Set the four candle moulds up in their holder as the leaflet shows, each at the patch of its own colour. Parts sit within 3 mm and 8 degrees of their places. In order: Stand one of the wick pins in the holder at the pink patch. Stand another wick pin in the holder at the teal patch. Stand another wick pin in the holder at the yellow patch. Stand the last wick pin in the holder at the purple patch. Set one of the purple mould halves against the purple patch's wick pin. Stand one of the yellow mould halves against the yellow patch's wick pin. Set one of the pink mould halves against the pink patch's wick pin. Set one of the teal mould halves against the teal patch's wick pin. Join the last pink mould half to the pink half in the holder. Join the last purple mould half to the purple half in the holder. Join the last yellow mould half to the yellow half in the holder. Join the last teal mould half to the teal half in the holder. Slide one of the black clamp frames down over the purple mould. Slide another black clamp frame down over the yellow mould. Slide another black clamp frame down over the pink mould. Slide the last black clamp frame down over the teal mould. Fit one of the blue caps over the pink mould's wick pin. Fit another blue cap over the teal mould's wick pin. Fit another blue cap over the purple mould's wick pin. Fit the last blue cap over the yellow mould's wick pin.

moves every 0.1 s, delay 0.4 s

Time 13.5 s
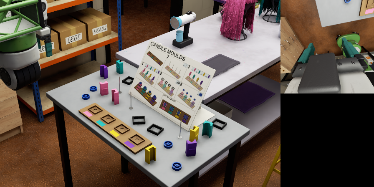C533 R386711662500600500567500426094e335663598

hold
R500497500
R500491500e500491500
R500483500e500483500
R500476499e500478500
R500473499e500477500
R500474500e500476500
R500477500e500477500
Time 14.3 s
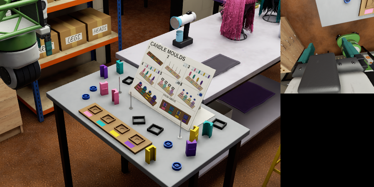C533 R386708662500600500567500426094e335662598

R500480500e500479500
R500480500e500480500
R500481500e500481500
R500485500e500483499
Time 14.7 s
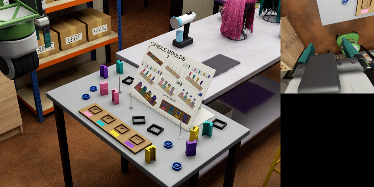C533 R386697662500600500567500426094e335652598

Re500489500
hold
R500501499
hold
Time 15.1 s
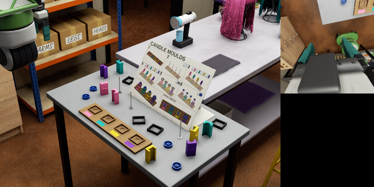C533 R386689662500600500567500426094e335644598

hold
hold
B502500500
B507501500
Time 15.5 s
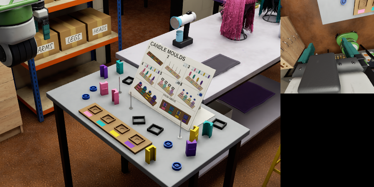C533 R386689662500600500567500426094e335641598

B514502500
B520502500
B526503500
B531504499
B535504499
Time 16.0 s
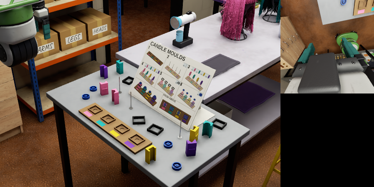C533 R386688663500600500567500426094e335641599

B537504500
B538504500
B537504500
B533504500
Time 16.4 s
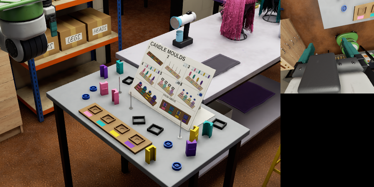C533 R394689671500600500567500426094e343641607

B529503499
B524502499
B517502500
B510501500
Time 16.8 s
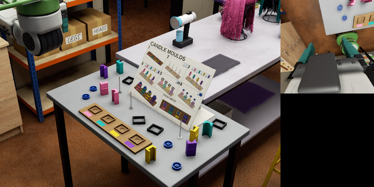C533 R405689684500600500567500426094e354641620

hold
hold
hold
hold
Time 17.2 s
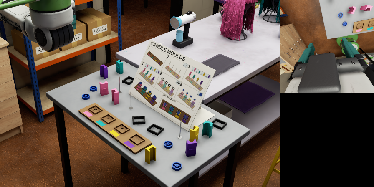C533 R412689691500600500567500426094e361641627

hold
hold
R513503501501504499460
R529507503502509497460
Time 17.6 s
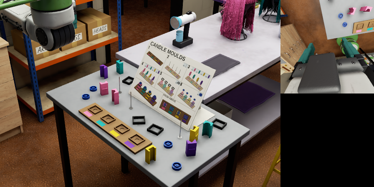C533 R413689692500600500567500426094e362641628

R546511505503514496460
R556514507504517495500
R563516507504519494500
R565516507503520493500
R566516507503520492500
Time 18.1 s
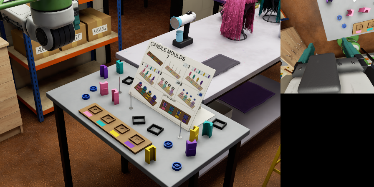C533 R419690692502600501562500422094e364643630

R566516506503521492460
R566516506503521492460
R566516505502520492460
R566516505501520492468
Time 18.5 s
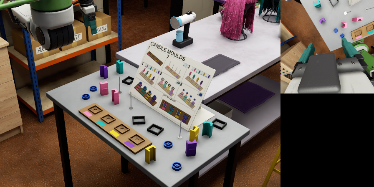C533 R443696695511599504539499408089e376649639

R566516505500520492500
R565516505500520492500
R563516505500519492500
R552518504500516494500
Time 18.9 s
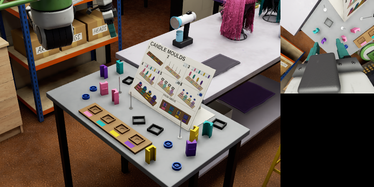C533 R471704698523597502510500400053e394657646

R539522503500512495500
R522534502500507497500
R510546501e517518494
R502551501e511520493
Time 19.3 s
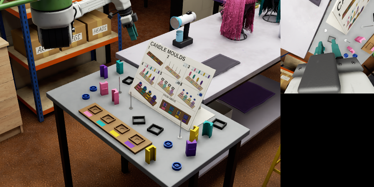C533 R498710700533594493481499402030e417662650

R500548501e511519493
R499535500
R500521500
R500509500
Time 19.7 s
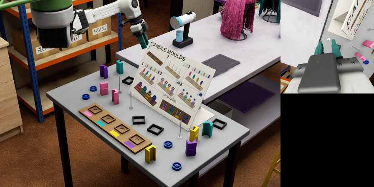C533 R510724701535593488469499405030e431667649

R500504500
hold
hold
hold
